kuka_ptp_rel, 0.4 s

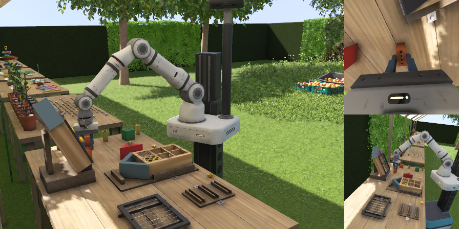R joints 26 46 88 0 46 -71, 604 -263 65, -1 0 -100, 71 -70 0, 27. Torso joints 496. Base. Camera 1599 877 594, -81 -53 -25, -54 84 -2

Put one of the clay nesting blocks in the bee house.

PTP_REL {A1 -1.13, A2 -3.74, A3 1.35, A4 0.01, A5 2.49, A6 0.62}
GRIP(0.0)
